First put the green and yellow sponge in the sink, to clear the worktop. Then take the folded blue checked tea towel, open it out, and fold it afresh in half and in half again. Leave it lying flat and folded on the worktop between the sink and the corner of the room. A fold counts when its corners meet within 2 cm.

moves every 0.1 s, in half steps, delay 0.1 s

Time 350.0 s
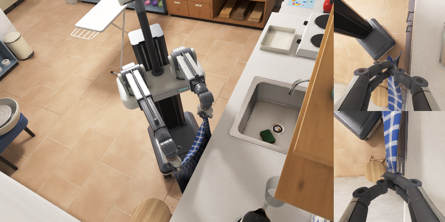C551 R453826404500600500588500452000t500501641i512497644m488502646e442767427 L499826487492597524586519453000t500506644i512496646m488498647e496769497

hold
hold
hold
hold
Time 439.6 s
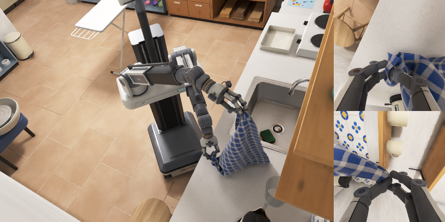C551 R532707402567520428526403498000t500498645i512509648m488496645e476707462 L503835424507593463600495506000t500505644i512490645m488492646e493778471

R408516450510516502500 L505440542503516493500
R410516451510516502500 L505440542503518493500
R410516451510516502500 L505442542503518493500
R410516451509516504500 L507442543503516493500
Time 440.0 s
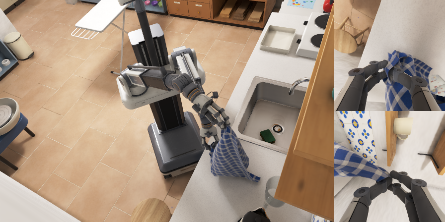C551 R512712390558526422526404487000t500498645i512509648m488496645e461708454 L504822433508593464599489492000t500505644i512490645m488492646e494766481

R410516451510516502500 L505440542503516493500
R410516451508518501500 L506440540503516493500
R409518453508518501500 L506440540503516493500
R408520457510516502500 L507440538505516494500
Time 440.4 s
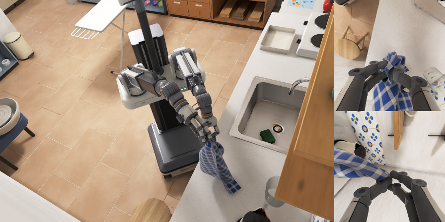C551 R493716379548532418526406478000t500498645i512509648m488496645e451708447 L505810441508593465597484481000t500505644i512490645m488492646e495757488

R405524462512516503500 L505438537503516493500
R405526467514516504500 L504438535503514493500
R406530475516516503500 L505440533502510495500
R405534482520516505500 L506440531502506496500
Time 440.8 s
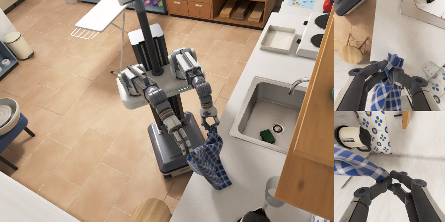C551 R476721371539539417525408469000t500498645i512509648m488496645e442709442 L506799448509594466594480471000t500505644i512490645m488492646e495749492

R405538488520516505500 L505440528499506497500
R403540492520516505500 L503440528499506497500
R404540494521516503500 L504438526500506496500
R404540494523516503500 L504438526500506496500
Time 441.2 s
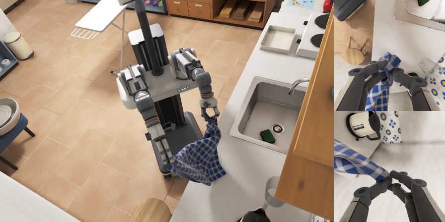C551 R456730368529551419523414454000t500498645i512509648m488496645e431710438 L508787453509594466592478466000t500504644i512490645m488492646e496740497

R405540493523516503500 L505438524500506496500
R405540493520516505500 L505440524499506497500
R405540493520516505500 L505440524499506497500
R405540493521516503500 L504440526500506496500
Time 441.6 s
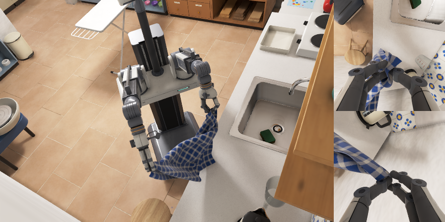C551 R436739366519564425519423439000t500498645i512509648m488496645e419711433 L509775458511593465589476462000t500504644i512490645m488492646e496730500

R405540493523516503500 L502442525
R407542493523514503500 L503448523502504496500
R413548494522516505500 L502462521500506496500
R420558497523516503500 L501480518502506496500
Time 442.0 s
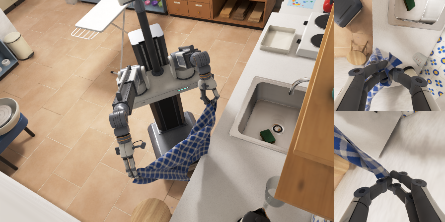C551 R417748364510575434514434426000t500498645i512509648m488496645e407713427 L509763463512593465587474459000t500504644i512490645m488492646e496721504

R436574500522518499500 L499510517508504501500
R453586503525520494500 L496540514515502505500
R472586505523518493500 L494564508517500506500
R484580506520516494500 L492572503515500505500
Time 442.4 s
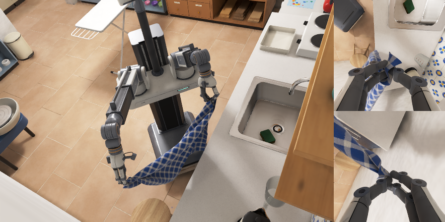C551 R402766364503586449502449414000t500498645i512509648m488496645e398724418 L509767466510595471586477455000t500504644i512490645m488492646e497724503

R490564507515512496500 L495564502511500505500
R492544507511510496500 L497546503507500503500
R496522505 L498524504
R498506504503502499500
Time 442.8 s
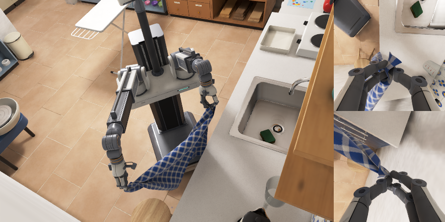C551 R400778365502590457494457410000t500498645i512509648m488496645e397731415 L508778466507597478587483453000t500504644i512490645m488492646e497731501

L499498502500500500500
L499496502
hold
hold
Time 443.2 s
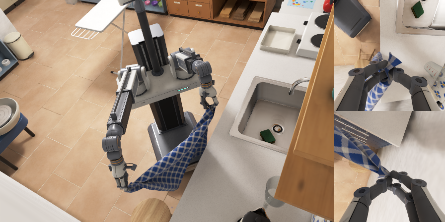C551 R400779365502591458493458409000t500498645i512509648m488496645e397731415 L508780466507597479587483453000t500504644i512490645m488492646e497732500

hold
hold
hold
hold
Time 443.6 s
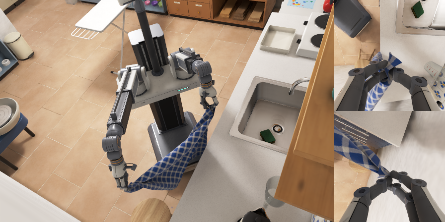C551 R400779365502591458493458409000t500498645i512509648m488496645e397731415 L508779466507597478587483453000t500504644i512490645m488492646e497732500

hold
hold
hold
hold
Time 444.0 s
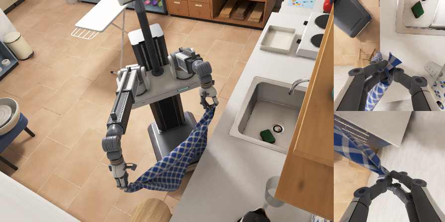C551 R400779365502591458493458409000t500498645i512509648m488496645e397731415 L508779466507597478587483453000t500504644i512490645m488492646e497732500

hold
hold
hold
hold
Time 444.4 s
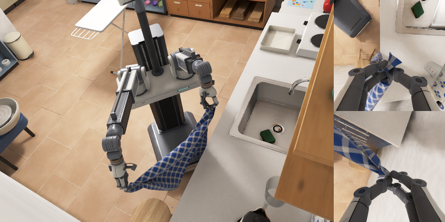C551 R400779365502591458493458409000t500498645i512509648m488496645e397731415 L508779466507597478587483453000t500504644i512490645m488492646e497732500

R517500497496498498500 L516498494
R540506489494498495500 L535498485
R565514481490500493500 L559498471501500498500
R581520475486500492500 L572500462
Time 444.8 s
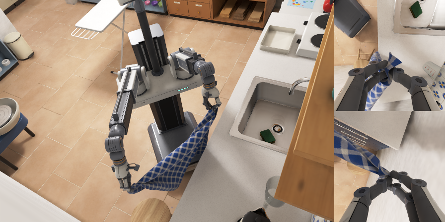C551 R407781363504589454492455411000t500498645i512509648m488496645e402734414 L514780463508597479587483453000t500504644i512490645m488492646e502732497

R590522475484498491500 L581500457502498496500
R593522474483498490500 L582500458
R591520473483500490500 L580500459
R588522474485500489500 L580500459500500496500
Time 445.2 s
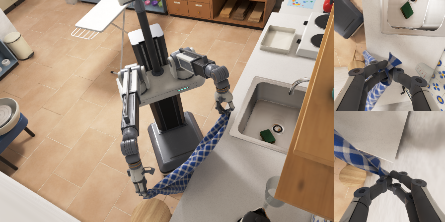C551 R424786357510584446490447416000t500498645i512509648m488496645e411739414 L529780455509598480587483454000t500504644i512490645m488492646e512731489

R589528476485498489500 L582500458
R587534482485498489500 L582500458500500496500
R581546490489498491500 L584502459
R576556497494498493500 L584504459501500498500
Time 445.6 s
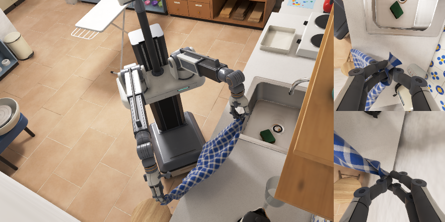C551 R442792352516577438486440421000t500498645i512509648m488496645e424748414 L546781445511597480586481453000t500504644i512490645m488492646e526731479

R570564501499498493500 L582504458501500498500
R566568503499498493500 L582504458
R565570507499498493500 L582504458500500496500
R559574509499496493500 L580506459
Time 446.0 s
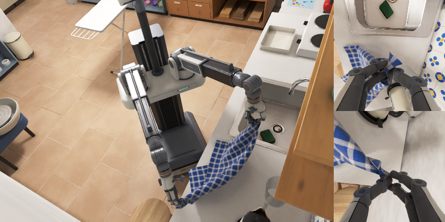C551 R457806352520575437484439422000t500498645i512509648m488496645e435761414 L564783436511598481586481453000t500504644i512490645m488492646e541731469

R549580513502498496500 L562506469
R536584518505498498500 L542506479495498496500
R525588522509498500500 L525506489494500495500
R515588524509498500500 L516506494494500495500
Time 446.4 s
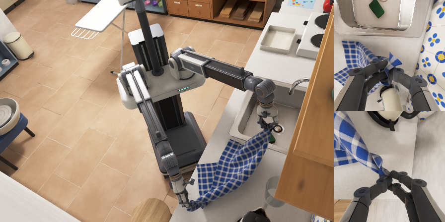C551 R467826355523577440484442420000t500498645i512509648m488496645e443778415 L576785430514597479586478454000t500504644i512490645m488492646e553733462

R512584523508500501500 L513506495495500496500
R510574522508500501500 L511506494495500496500
R508558517508500501500 L509504495497500497500
R505542513 L507500499497500497500
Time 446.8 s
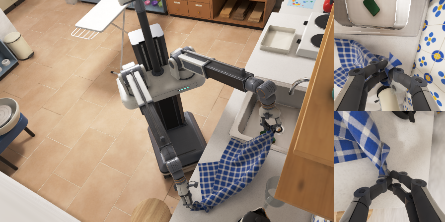C551 R470842359522580445485447417000t500498645i512509648m488496645e446790416 L579787428517596477585474454000t500504644i512490645m488492646e554735462

R501522507 L503498499
hold
hold
hold
hold
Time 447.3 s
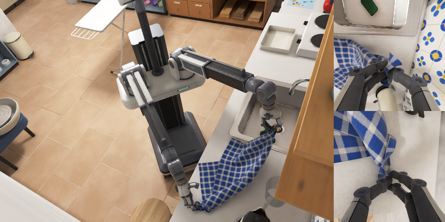C551 R470845360522581445485447416000t500498645i512509648m488496645e446793417 L580787428517596476585473455000t500504644i512490645m488492646e554735462

R499496502 L498496504
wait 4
Rt500525483i500475486m500485490
Rt500507493i500491493m500502497
Rt500482500i500514499m500522502
Rt500469501i500522499m500536502
Rt500466502i500528500
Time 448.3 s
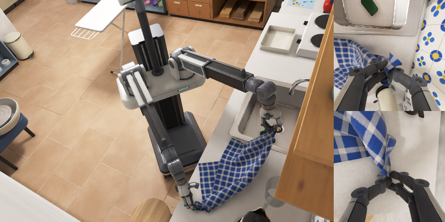C551 R470845360522581445485447416011t500486644i512517646m488511646e446793417 L580787428517596476585473455000t500504644i512490645m488492646e554735463

Rt500476501i500519500m500524501
Rt500490500i500509500
hold
hold
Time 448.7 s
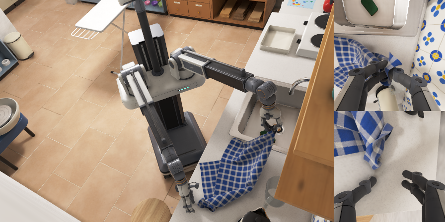C551 R470845360522581445485447416053t500465645i512535647m488534647e446793417 L580787428517596476585473455000t500504644i512490645m488492646e554735463

hold
hold
hold
Rt500498500
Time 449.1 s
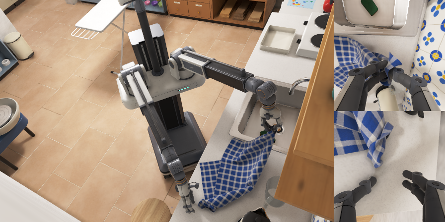C551 R470845360522581445485447416053t500465645i512535647m488535647e446793417 L580787428517596476585473455000t500504644i512490645m488492646e554735463

hold
R499500502
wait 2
R498478510504502500500t500497501 L497500501
R497456523509504500500 L497502501
R499432541515508500500t500499501 L496502500
R504424559519510502500t500501500 L496504500
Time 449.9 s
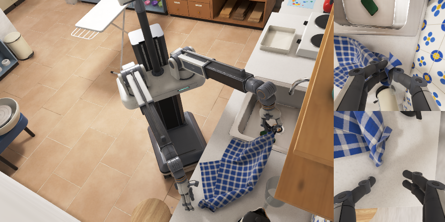C551 R470838365521584450483453414056t500462646i512535647m488535647e446785418 L579788428517596476585473455000t500504644i512490645m488492646e554736462

R519436574524514504500 L494504499499500502500
R537458584526516505500 L496502500
R551476591526518505500 L497500501
R554484594526518505500 L497500501502500501500
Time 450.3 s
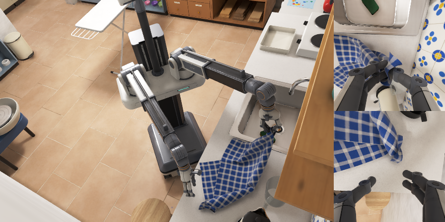C551 R476829381514592463474467409055t500463646i512535647m488535647e456773426 L579789427517596476585474455000t500504644i512490645m488492646e554737462

R554488594526516505500 L496500500
R553490592526516505500 L496500500
R554488590526516505500 L496500500
R554488590526516505500 L496500500
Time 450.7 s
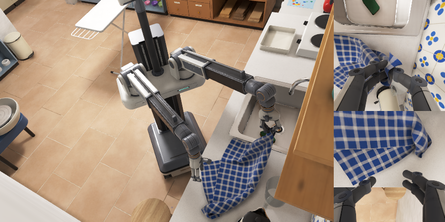C551 R486828398507597477465481408055t500463646i512535647m488535647e465770432 L578790427516596477585475454000t500504644i512490645m488492646e554737461

R555488592526516505500 L496500500
R556492591526516505500 L497500501
R562498587521516503500 L497500501502500501500
R567508580514516502500 L496502500
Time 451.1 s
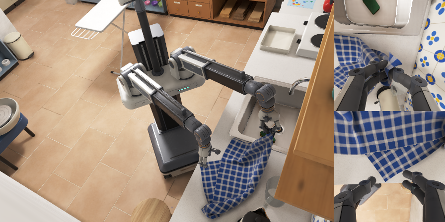C551 R497826417502600494455495411055t500463646i512535647m488535647e478767439 L578791427516596477585475454000t500504644i512490645m488492646e554738461

R576520571507512499500 L496502500
R580528562502510496500 L496502500
R582534556499510493500 L496502500
R582534556497508492500 L496502500502500501500
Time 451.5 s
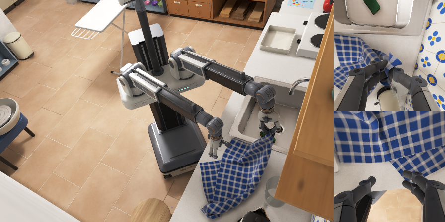C551 R513831431502600498448499415055t500463646i512535647m488535647e492770449 L577792426516596478585475454000t500504644i512490645m488492646e554739460

R577532552496508494500 L496502500
R569528546496508494500 L496502500
R552522536
R536516527497504497500 L495498502499500502500
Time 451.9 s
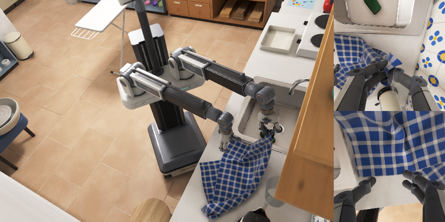C551 R530838442506600495443500418055t500463646i512535647m488535647e506777460 L577793426515596479586476454000t500504644i512490645m488492646e553740460

R518506514
hold
R499496502
hold
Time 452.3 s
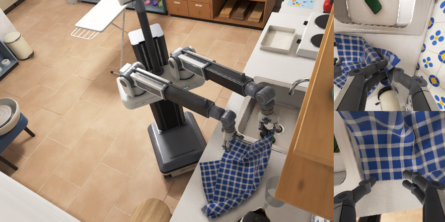C551 R533840444507600494442499419055t500463646i512535647m488535647e508778462 L577793426514597478586477454000t500504644i512490645m488492646e553740460

hold
hold
R495496502
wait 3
R495504496497500503500
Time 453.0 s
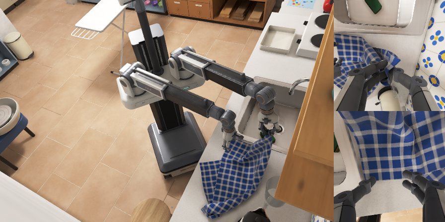C551 R532840444507600494442499419055t500463646i512535647m488535647e508778462 L577793426514597478586477454000t500504644i512490645m488492646e554740460

R490514489493500506500
R484526482487502510500
R480532480484502511500
R483528484484502511500
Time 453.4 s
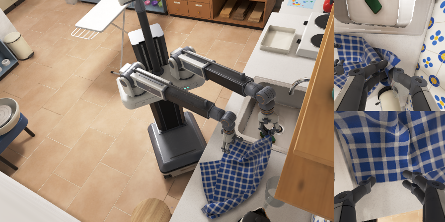C551 R530845440501599487441490420055t500463646i512535647m488535647e508783463 L577793426514597478586477454000t500504644i512490645m488492646e553740460

R488518488489502506500
R494506495494500504500
hold
R497498501500500500500
